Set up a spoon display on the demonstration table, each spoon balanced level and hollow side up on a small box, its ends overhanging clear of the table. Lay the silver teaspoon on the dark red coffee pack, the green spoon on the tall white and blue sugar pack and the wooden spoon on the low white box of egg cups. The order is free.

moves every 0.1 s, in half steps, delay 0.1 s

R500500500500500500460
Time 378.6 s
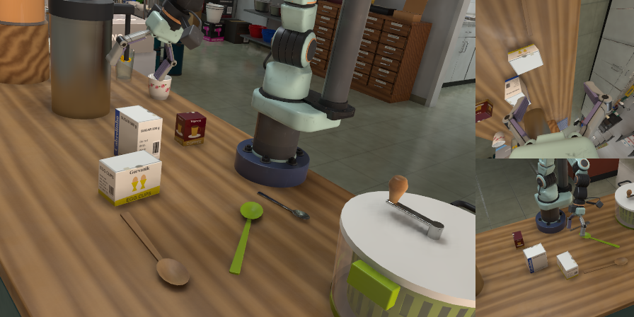C525 R469555439451587500439466429092e530474481

R500506500496500500460
R500514500489498500460
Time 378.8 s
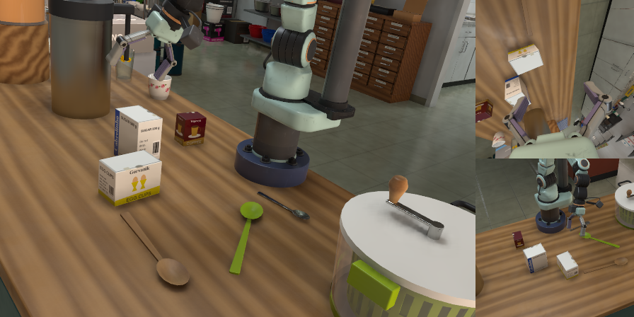C525 R469555439451587500439466429092e530474481

R500524500479498497500
R501528498469496495460
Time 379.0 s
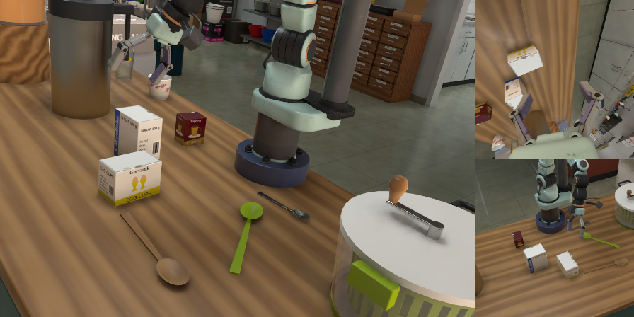C525 R469556439451587497439464430073e530474481

R503530493461496489467
R508532486455496483500
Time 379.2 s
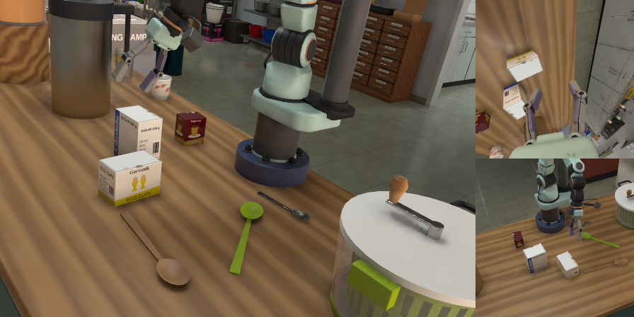C525 R469559439452587490439459432052e530474482

R516536474456496476500
R521538461456496470500
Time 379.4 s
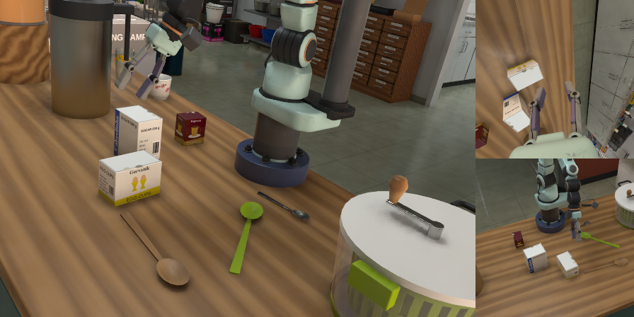C525 R469561438457587478438453437031e530474484

R528542447461496465500
R534548436467496461500
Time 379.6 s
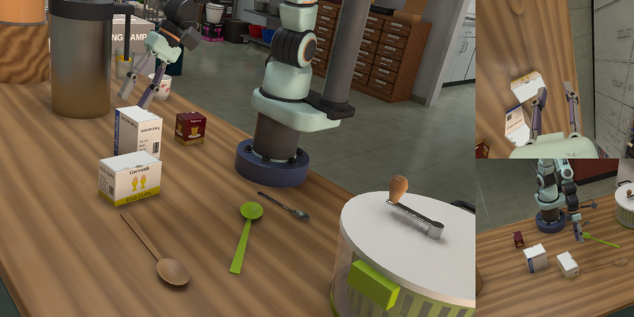C525 R471564434464587468435451442031e528474483

R540552428473496458500
R543558421476494455500
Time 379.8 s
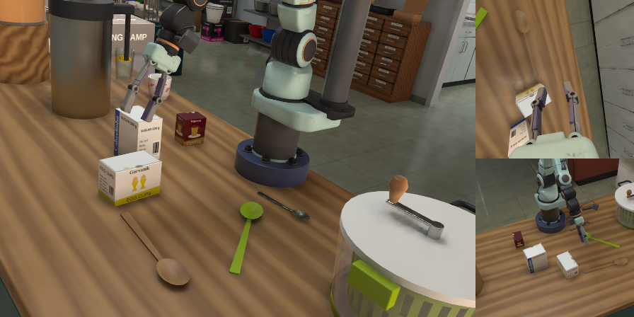C525 R474568429474587459430454445031e525475481

R544562419484494452500
R544568419489494450500
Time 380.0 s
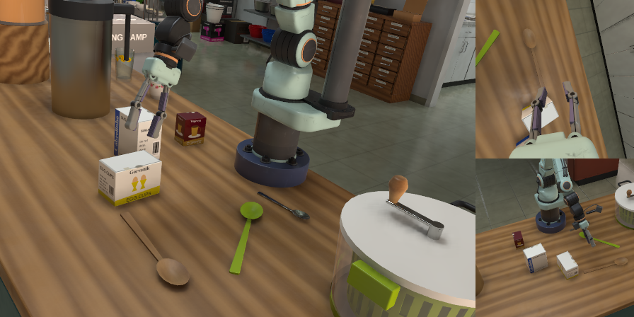C525 R477573423485587453426459447031e520477476

R544574423498494449500
R542580429503496449500
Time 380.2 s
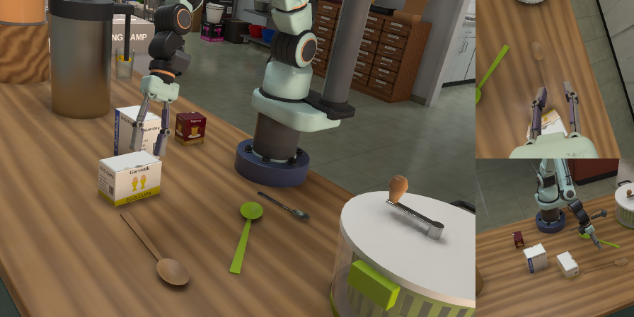C525 R481578416498587451421469447031e514481471

R536588437510496452500
R530596447512496457500
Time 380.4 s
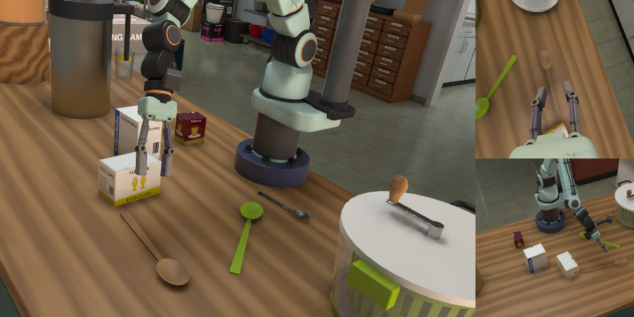C525 R484585411511587452418481445031e508486465

R523594462512496468500
R515584476509498480500
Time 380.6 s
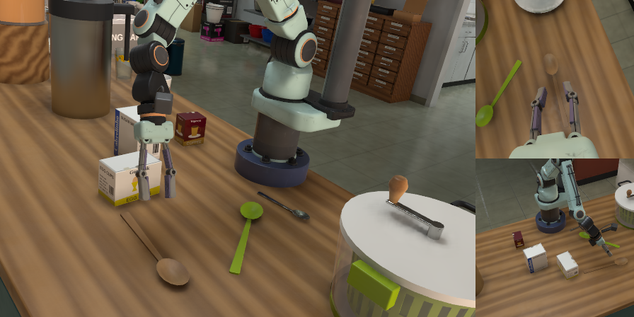C525 R486592406522587456418492444031e502493460

R507560488507498490500
hold
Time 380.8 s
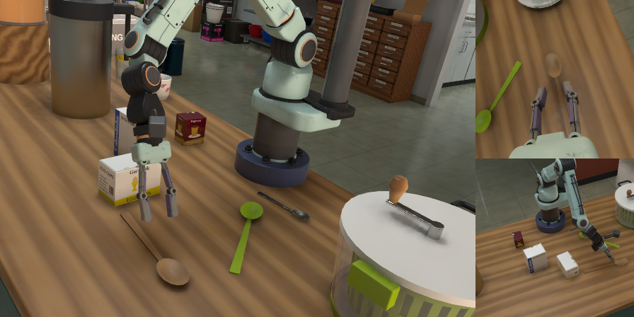C525 R487599405527587458418498443031e498500456

R501514498501500498500
hold
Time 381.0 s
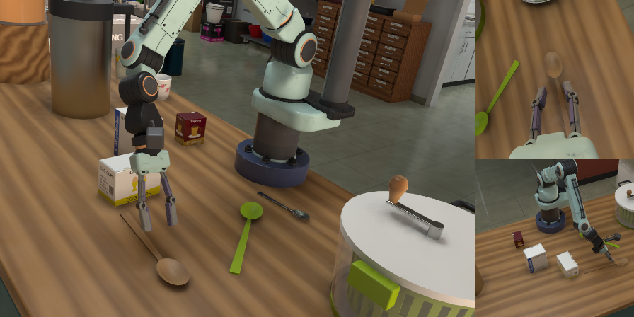C525 R488602404528587459418500443031e496503454

hold
hold
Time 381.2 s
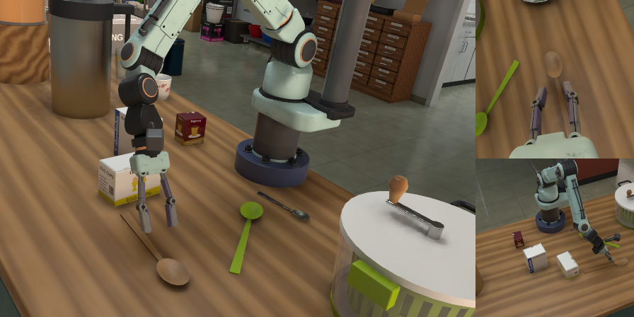C525 R488602404528587459418500443031e496503454

R500516500
R500534500
R500550500
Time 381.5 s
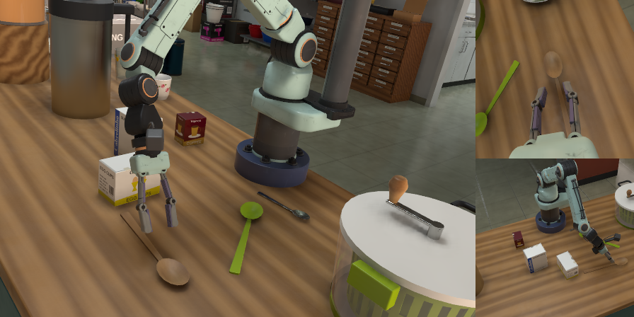C525 R488602404528586459418500443031e496503454

R502554501
R499546502
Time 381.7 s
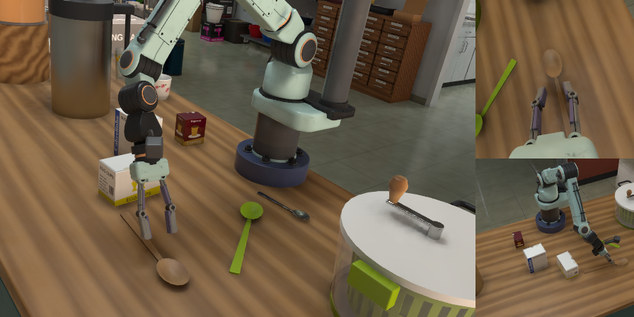C525 R488606404529586459418500443031e494506453

R499536502
R500524500
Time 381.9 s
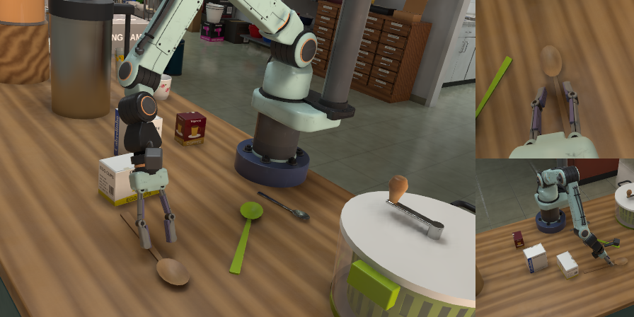C525 R488610404529586459418500443031e493509451

R500516500
hold
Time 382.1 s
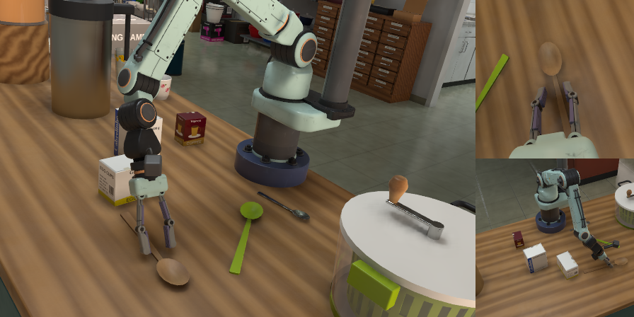C525 R488612404529586459418500443031e492511451

R500504500
hold
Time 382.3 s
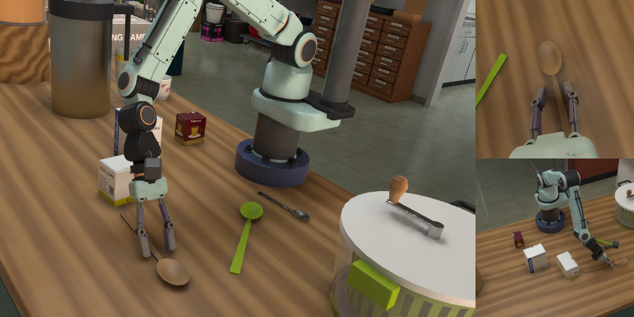C525 R488613404528586459418500443031e492511450

hold
R500502500500500500469
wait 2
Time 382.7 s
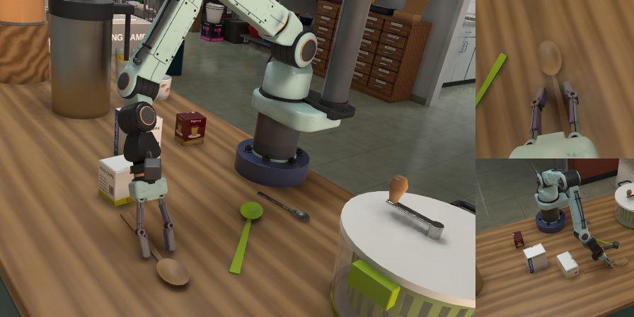C525 R488613404529586459418500443031e492512450

hold
hold
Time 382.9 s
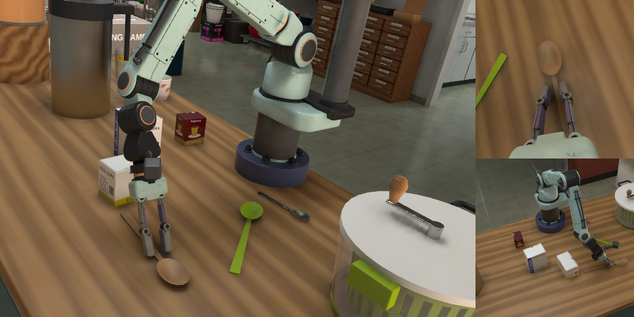C525 R488613404529586459418500443010e492511450

hold
hold
hold
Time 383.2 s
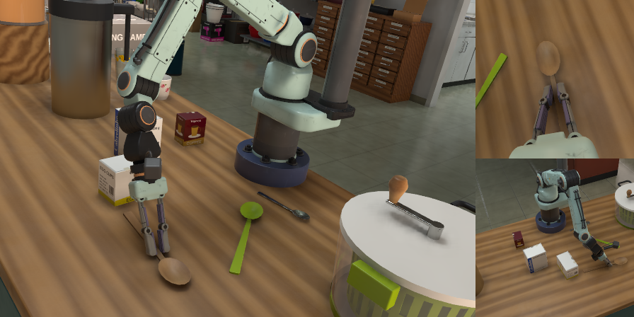C525 R488613404529586459418500443009e492511450

R500482500
R500458500
R500424500500508500500
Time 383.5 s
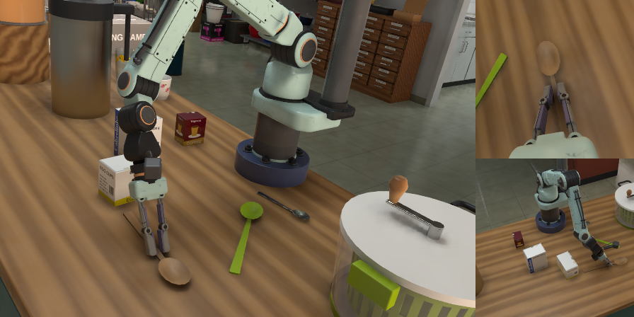C525 R488613404528586459418500443009e492511451

R500400500500518500500
R500396500500532500500
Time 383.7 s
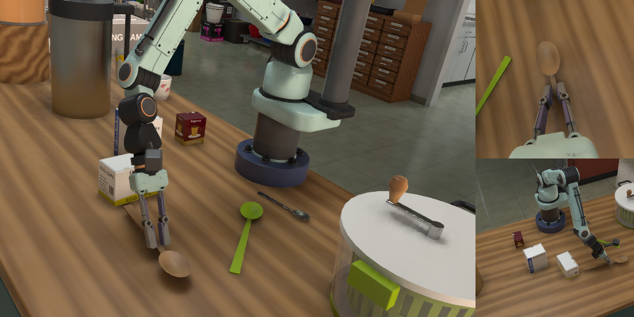C525 R488608404528587458417500444009e494507452

R500404500500540500500
R498420505500546500500
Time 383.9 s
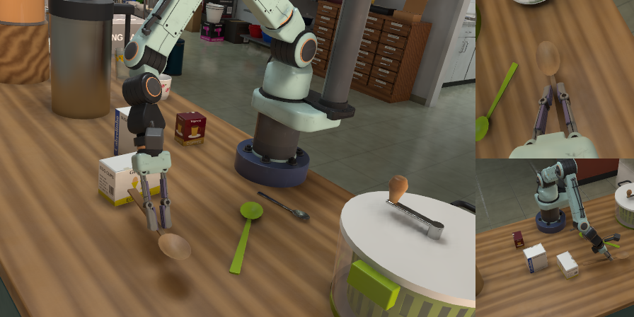C525 R488600405525587457413500450009e497501455

R494432515500550500500
R487444529500552500500
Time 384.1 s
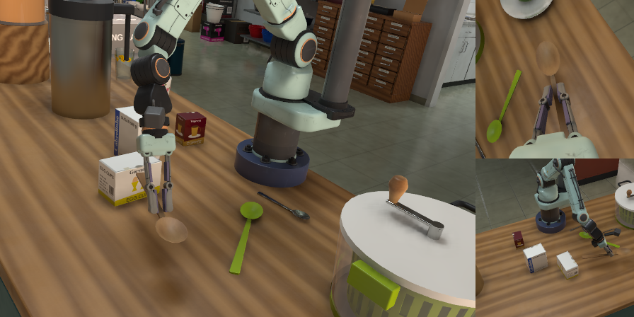C525 R488593405519587454408500461009e501495458

R482454542500552500500
R475464557500552500500
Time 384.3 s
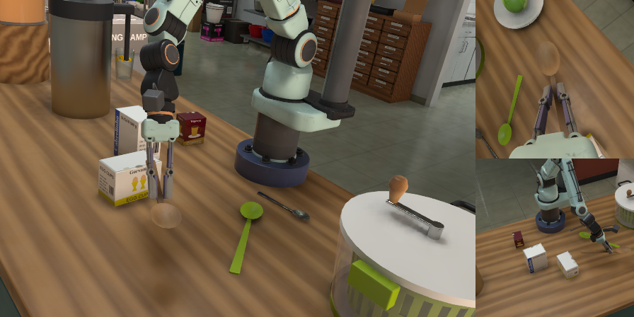C525 R487588406513587452403500474009e505490462

R471472566500552500500
R467480575500552500500
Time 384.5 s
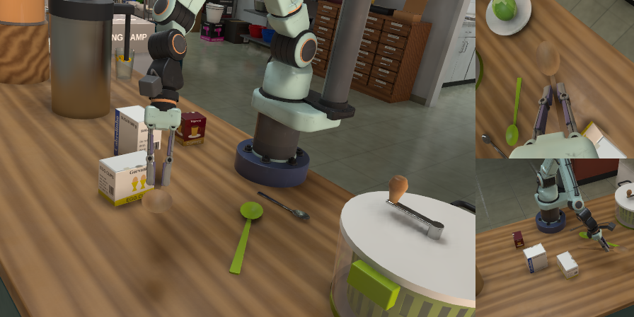C525 R485585410505587450401500489009e507487465

R464486582500552500500
R463492589500550500500
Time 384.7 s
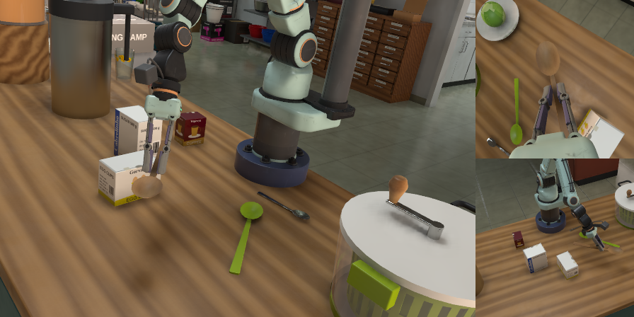C525 R483583416498587450400500503009e510484469

R462498592500550500500
R462504592500550500500
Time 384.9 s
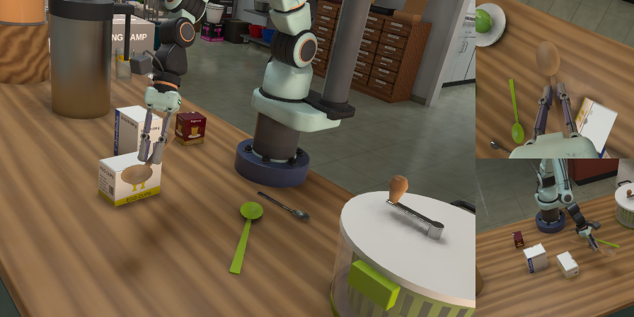C525 R480582423491587451401500517009e511482472

R463508591500552500500
R465512585500552500500
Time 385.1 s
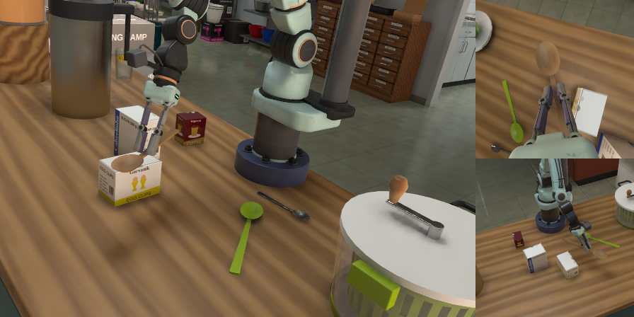C525 R477582430484587452405500530009e512481475

R467516581500552500500
R470520574500552500500
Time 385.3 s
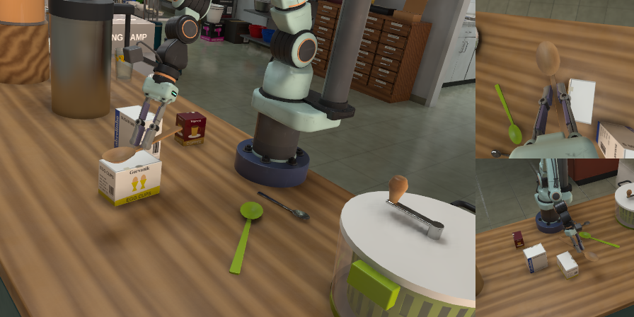C525 R474583437478586455410500544009e512480477

R474526565500550500500
R478540549500540500500
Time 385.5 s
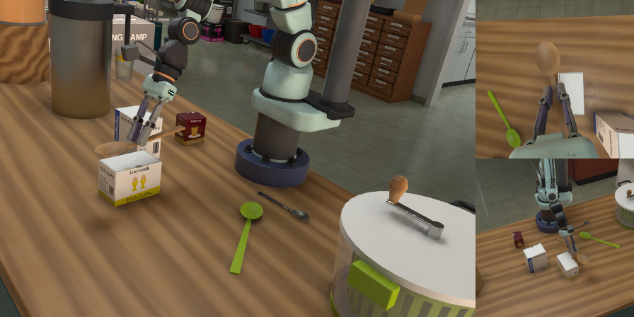C525 R471584443472586458417500556009e511480477

R485552535500526500500
R492552518500514500500
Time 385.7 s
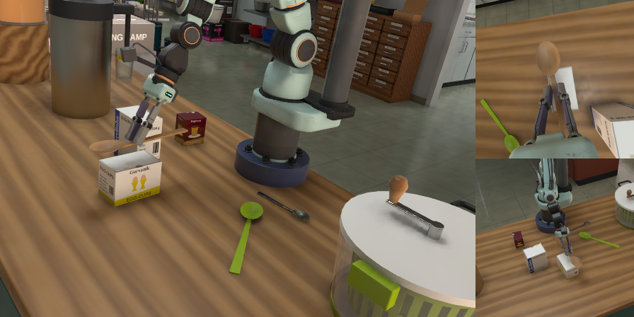C525 R469587448467586462425500566009e510481477

R499544508
R501532503
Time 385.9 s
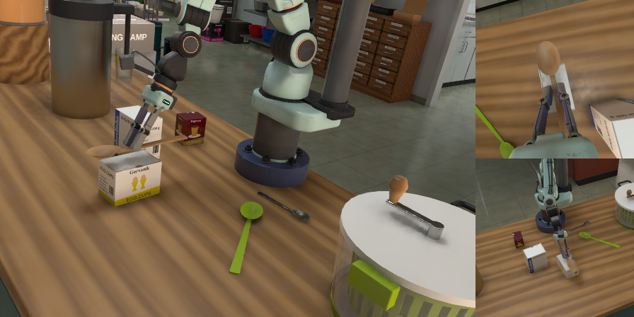C525 R468591450465586464429500570009e506484475

R500520500
R500510500
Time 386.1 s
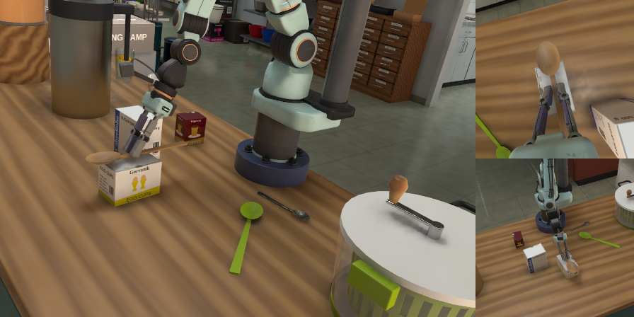C525 R468594450464586465430500571009e503486473

hold
R500502500
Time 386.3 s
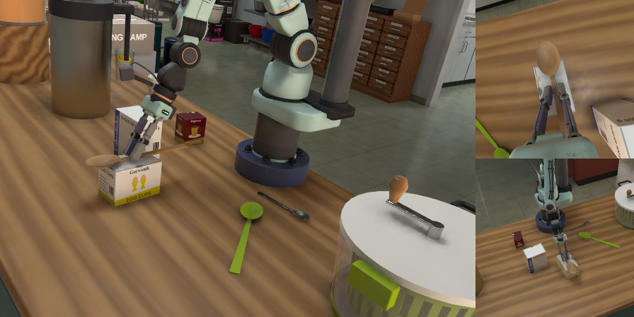C525 R468595450464586465430500571009e502487473

hold
hold
hold
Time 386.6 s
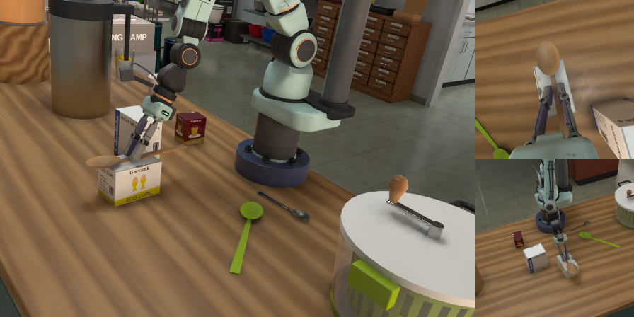C525 R468596450464586465430500571009e502487473

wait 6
R500500500500500500521
hold
hold
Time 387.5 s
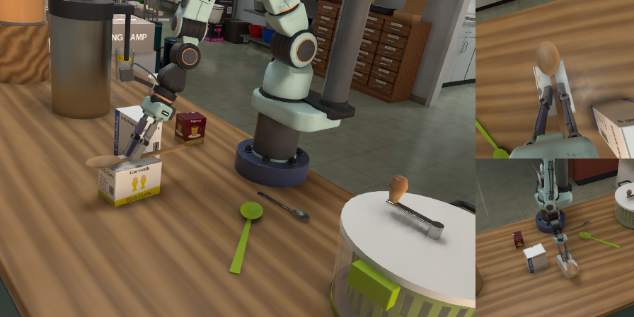C525 R468596450464586465430500571010e502487473

hold
hold
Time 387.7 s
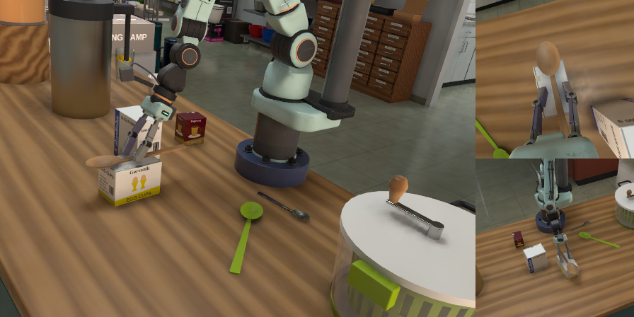C525 R468596450464586465430500571031e502487473

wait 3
R500480500
R501460494500498500500
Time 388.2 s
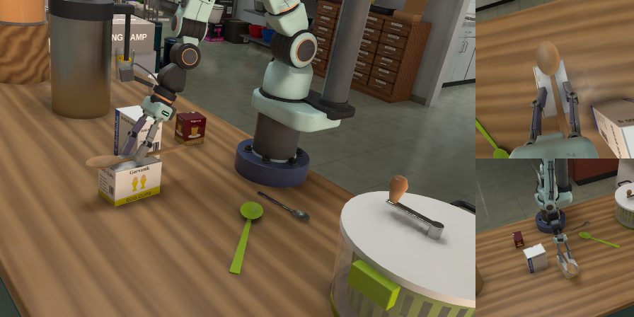C525 R468596450464586465430500571031e502487473

R502438470503490499500
R509430440503480497500
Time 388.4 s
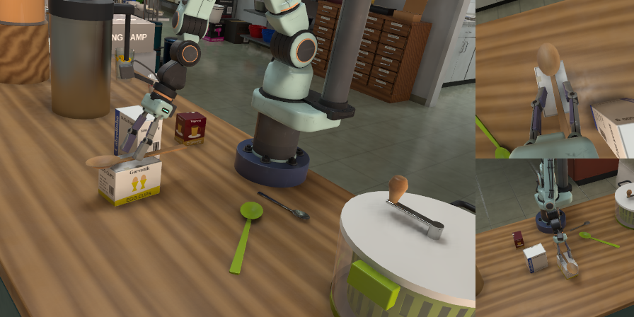C525 R468593450464586465429500571031e504485474

R523440407504472495500
R538460388506468496500
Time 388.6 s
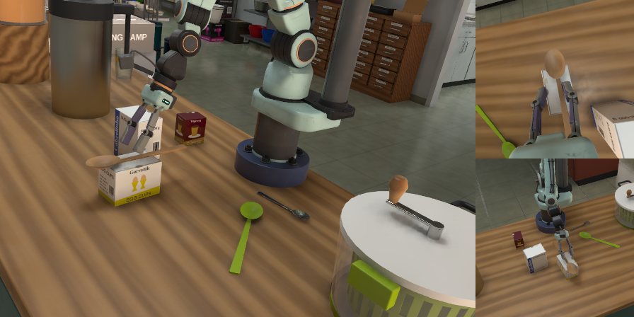C525 R469588447466587464426500568031e509482475

R561482380506468496500
R579496384506468496500
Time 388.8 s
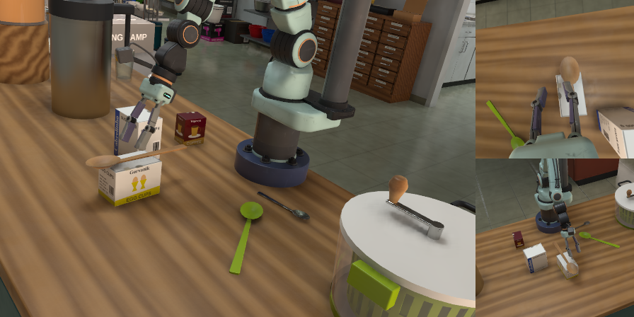C525 R471584438471588462421500561031e513480475

R599510399506470496500
R614518414506470496500
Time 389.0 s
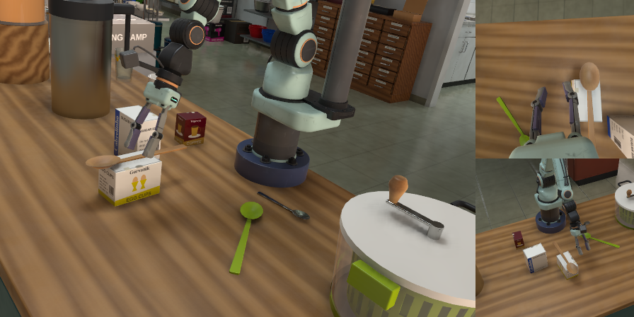C525 R476583429475589462416500554031e515481472

R628528438506470496500
R634534458505470498500
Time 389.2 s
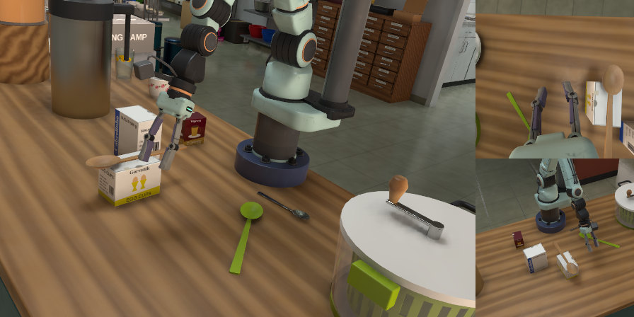C525 R485584421479590461412500547031e517481468

R638542484505470498500
R636546503505470498500
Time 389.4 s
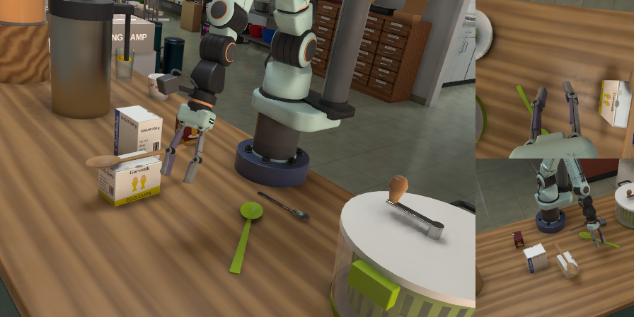C525 R495587417483591461408500540031e519482465

R626554520506470496500
R609558530506470496500
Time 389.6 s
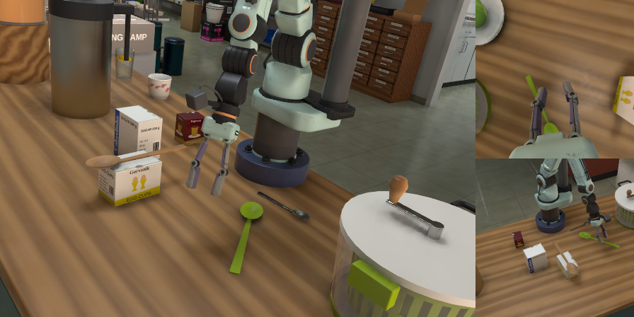C525 R506591416486591461405499532031e521483462

R580558531505474498500
R552552525504482500500
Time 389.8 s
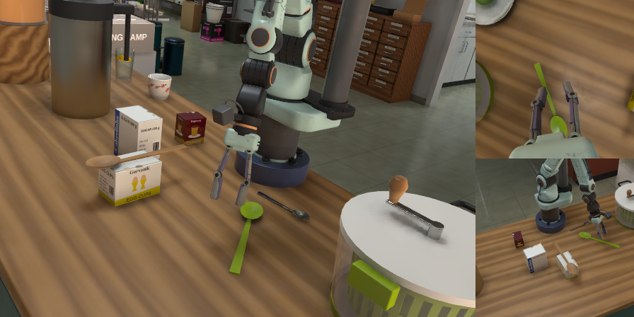C525 R516595419490592462403500524031e523484458

R529536515
hold
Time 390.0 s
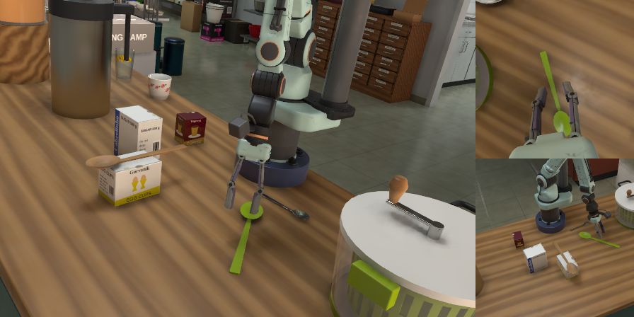C525 R521600421493592463402500518031e523487454

hold
R502502501
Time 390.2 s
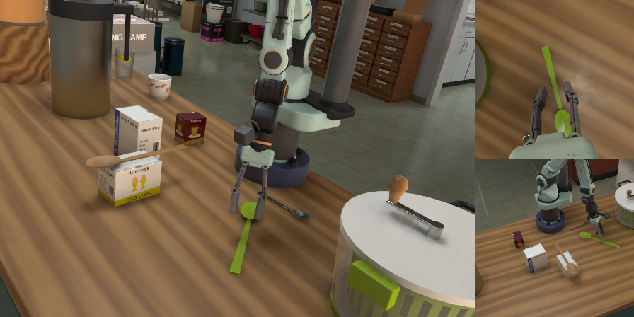C525 R522602422493593463401500516031e523488452

hold
hold
R505516502
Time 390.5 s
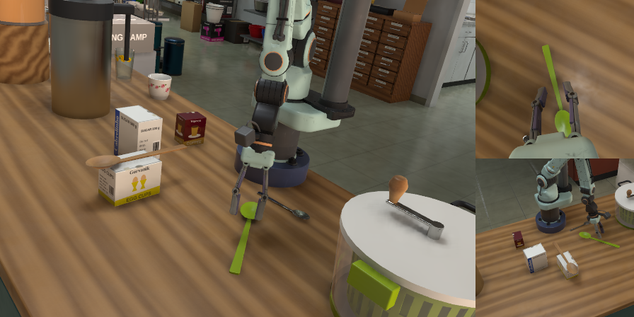C525 R523602422493593463401500516031e523489452

R509532504
R510548507
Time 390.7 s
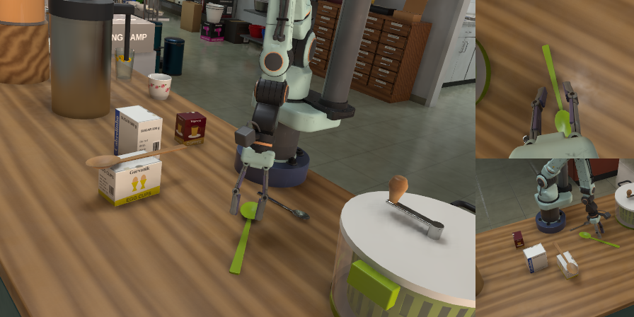C525 R523602422493593463401500516031e523489451

R509554510
R506548511
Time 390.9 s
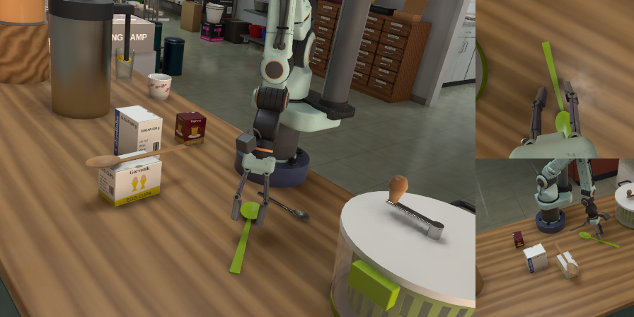C525 R524606422494593463401500516031e522492448

R505536509
R502524505
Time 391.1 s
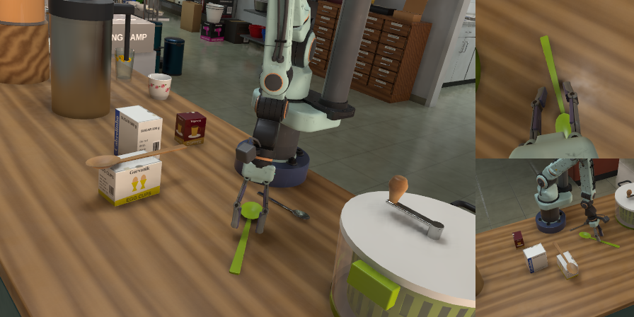C525 R524610423494593463401500516031e521496444

R501516503
hold
